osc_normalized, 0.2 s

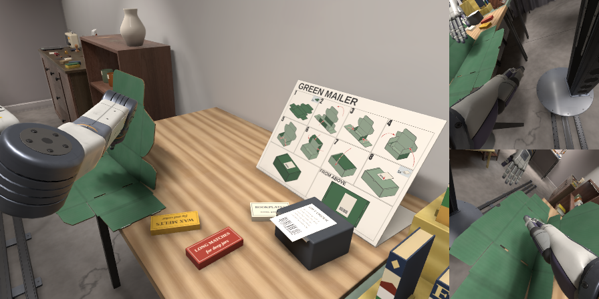R 419 -136 867, 1 -5 -100, -10 99 -6, 29, tips 56 104 74, 27 144 97, 4 152 105, -18 145 97, -40 123 85. L 151 232 791, -23 1 -97, -37 92 10, 30, tips 55 -104 75, 27 -143 97, 5 -153 102, -17 -142 101, -39 -120 88. Base. Camera 209 -900 1293, 56 70 -44, 78 -63 0

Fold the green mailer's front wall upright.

[0.000, 0.000, 0.000, 0.000, 0.000, 0.000, 0.41, 0.000, 0.000, 0.000, 0.000, 0.000, 0.000, 0.000, 0.000, 0.000, 0.000, 0.000, 0.000, 0.000, 0.000, 0.000, -0.064, -0.140, -0.045, 0.025, -0.020, 0.085, 0.39, 0.000, 0.000, 0.000, 0.000, 0.000, 0.000, 0.000, 0.000, 0.000, 0.000, 0.000, 0.000, 0.000, 0.000, 0.000, 0.000, 0.000, 0.000]
